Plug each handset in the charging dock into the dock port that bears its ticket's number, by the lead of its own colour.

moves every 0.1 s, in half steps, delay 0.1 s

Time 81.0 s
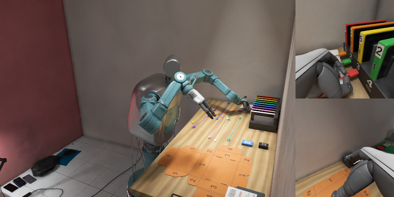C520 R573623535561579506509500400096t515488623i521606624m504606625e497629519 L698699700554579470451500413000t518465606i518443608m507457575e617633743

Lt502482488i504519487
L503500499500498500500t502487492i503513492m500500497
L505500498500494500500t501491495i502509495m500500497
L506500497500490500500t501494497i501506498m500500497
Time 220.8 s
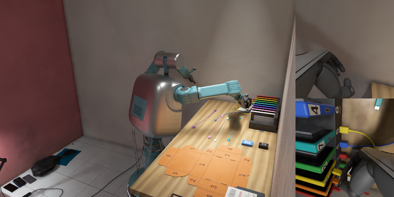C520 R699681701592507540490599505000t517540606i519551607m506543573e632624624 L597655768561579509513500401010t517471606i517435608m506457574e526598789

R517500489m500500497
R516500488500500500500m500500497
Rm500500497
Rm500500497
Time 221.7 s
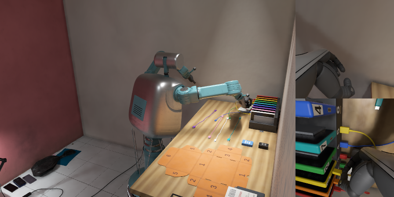C520 R700681701591507540490599506000t518541605i520550607m507544565e632624624 L597655768561579508513500401010t517471606i517435608m506457574e526598789

R506502497
hold
R507502495
R510502494502500505500
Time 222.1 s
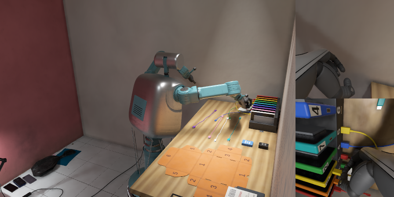C520 R700681701592504539493600504000t518541605i520550607m507545563e632625625 L597655767561579508513500401010t517471606i517435608m506457574e526598789

R512502490504500509500
R515500490505500507500
R515500490503502506500
hold
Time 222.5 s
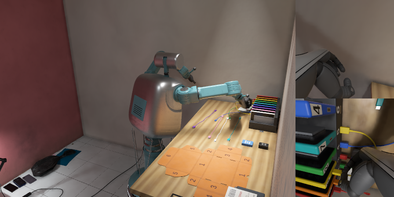C520 R700681701591508540488599507000t518541605i520550606m507545563e632624624 L597655768561579509513500401010t517471606i517435608m506457574e526598789

hold
hold
R506500494491500486500
R498498499485500474500i505478481
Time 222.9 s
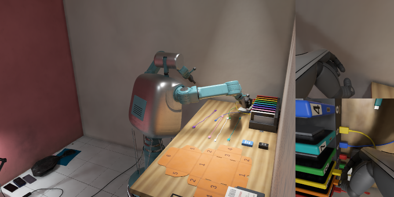C520 R700681701591509539487599507000t518541605i520550606m507545563e632624624 L597655768561579508513500401010t517471606i517435608m506457574e526598789

R497496501489500478500t503518487i504484487m500500502
R497496501t501505496i501498497m500500504
Rt500495501i499509501m500498508
Rt500493501i498510501m500499509
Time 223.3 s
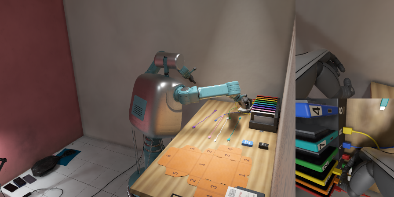C520 R700680701592500539500600500000t518541606i520550607m507545565e632626625 L597655767561579508513500401010t517471606i517435608m506457574e526598789

Rt500493501i498509501m499499507
Ri499505501
Rt500499500i500501500
R497500501t500497500i500502500
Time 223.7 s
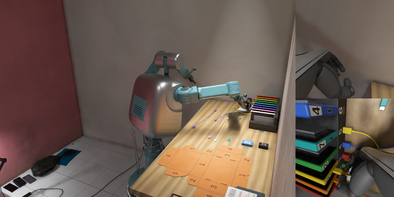C520 R700680701592500539500600500003t517534607i518561608m506543573e632626625 L597655767561579509513500401010t517471606i517435608m506457574e526598789

R480500494t500495501i499504500
R459500483
R441500475499502502500t500497500e496490469
R431500472495506504500e495484475
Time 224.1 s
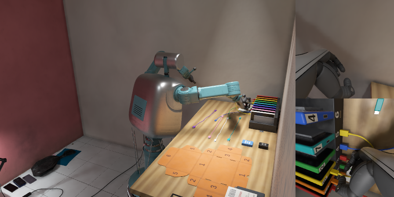C520 R695680699592500539500600500009t517530607i517564608m506543574e632625623 L597655767561579508513500401010t517471606i517435608m506457574e526598789

R436502475485514515500e496476503
R445504480474524527500e497468535
R456504486467532537500
R464504487466536543500
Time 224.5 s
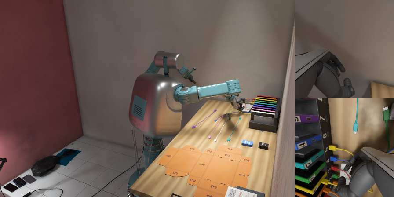C520 R682681694595513529489599491010t517529607i517565608m506543574e631620622 L597655767561579509513500401010t517471606i517435608m506457574e526598789

R466502491469538549500
R468502492473538551500
R470500493478536554500
R471500491484536555500
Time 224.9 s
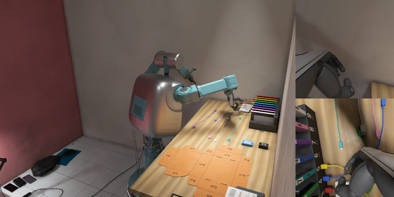C520 R675683690588547498454585477010t517529607i517565608m506543574e630617635 L597655767561579509513500401010t517471606i517435608m506457574e526598789

R469500490491536556500
R469502490495536556500
R469502490500536556500
R470504489504534556500
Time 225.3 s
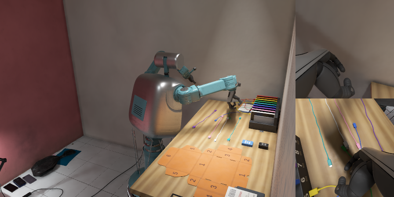C520 R666684687553580472415552490010t517529607i517565608m506543574e629624647 L597655767561579509513500401010t517471606i517435608m506457574e526598789

R471504487510534553500
R471504487512534550500
R471504487513530543500
R468510488515524535500
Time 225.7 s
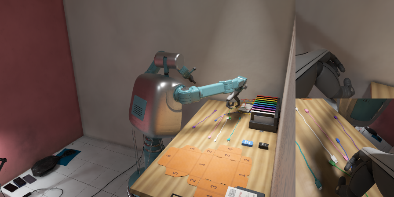C520 R659685684516594469403520512010t517529607i517565608m506543574e629630649 L597655767561579509513500401010t517471606i517435608m506457574e526598789

R468520488511516522500
R470526489507508513500
R480520491
R493508496
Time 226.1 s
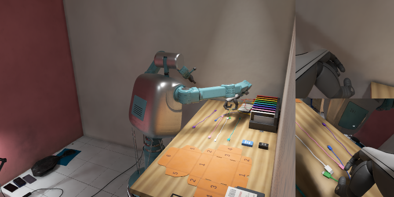C520 R651690682494597477403500525010t517529607i517565608m506543574e632635640 L597655767561579508513500401010t517471606i517435608m506457574e526598789

R500500500500502500500
hold
R500500500
hold
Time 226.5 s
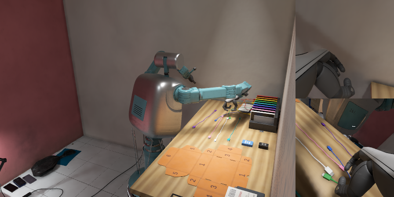C520 R650690682494597477404500526010t517529607i517565608m506543574e632635639 L597655767561579509513500401010t517471606i517435608m506457574e526598789

R501504498t500503500i500497500
R500526491500504500500t500502499i500498499
R499548484500508500500t501504498i501496498m500500498
R499554484t500500499i500499499m500501501
R499546488500504500500t500501500i500497499m500501500
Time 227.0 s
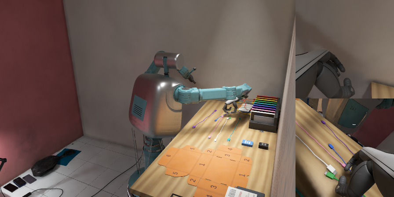C520 R650697679493597477405500530006t518532605i518563607m506543573e632639637 L597655767561579509513500401010t517471606i517435608m506457574e526598789

R499532493t500502500i500496499m500500498
R500520496t500500501i500499501m500500501
Rt500501500i500499500m500500501
Rt500500501i500501501
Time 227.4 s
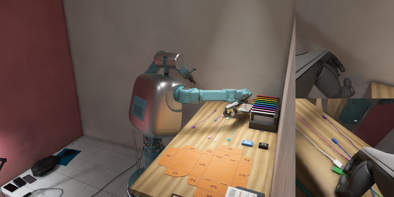C520 R650703678492597477405500531004t518533606i518560607m506543572e632641636 L597655767561579509513500401010t517471606i517435608m506457574e526598789

Rt500501501i500498501
Rt500504501i501496501
R500502500i501495500
Rt500504500i501494500
Ri500494500
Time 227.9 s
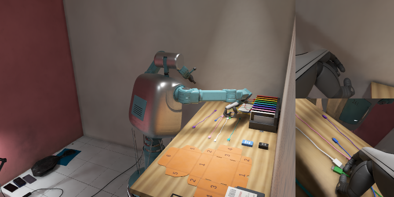C520 R650703678492597477405500531000t518535607i519558608m506543574e632641636 L597655767561579509513500401010t517471606i517435608m506457574e526598789

Ri500495500
R500502500t500497500i501495499
Ri501494499
hold
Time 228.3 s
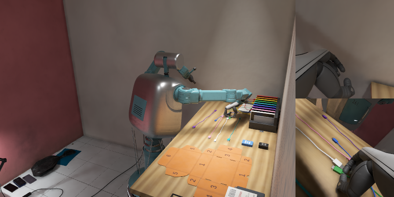C520 R650703678492597477405500531000t518536607i519553609m506543574e632641636 L597655767561579509513500401010t517471606i517435608m506457574e526598789

Rt500501500i500499499
Rt500504499i500498498m500500499
Rt500506498i500497497m500500497
hold
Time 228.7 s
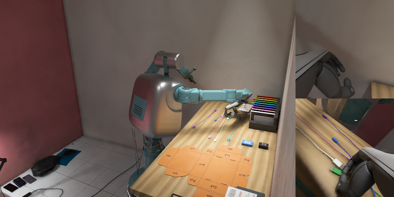C520 R650703678493597477405500531000t518536606i519550607m506543573e632641636 L597655767561579509513500401010t517471606i517435608m506457574e526598789

Rm500500497
Ri500497499m500500497
Rt500502500i500498499m500500497
Rm500500497
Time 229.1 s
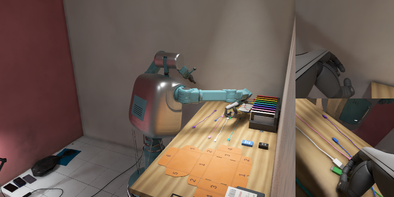C520 R650703678492597477405500531000t518537606i519550608m506544569e632641636 L597655767561579509513500401010t517471606i517435608m506457574e526598789

hold
R503500499500494500500i501497498
R506500501500488500500
R506502501500480500500
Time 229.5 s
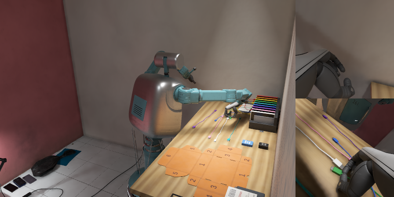C520 R650703678493597477404500529000t517537606i519550608m506544567e632641637 L597655767561579509513500401010t517471606i517435608m506457574e526598789

R504502500498474499500
R503500499498466499500
R504500500500458500500m500500501
R502502501500452500500
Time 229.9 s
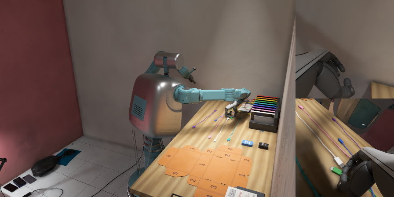C520 R652703678498597476401500511000t518537606i520550608m506544567e631641643 L597655767561579509513500401010t517471606i517435608m506457574e526598789

R502502501500450500500
R502500501500450500500
R502500501500450500500e495484518
R502500501500448500500
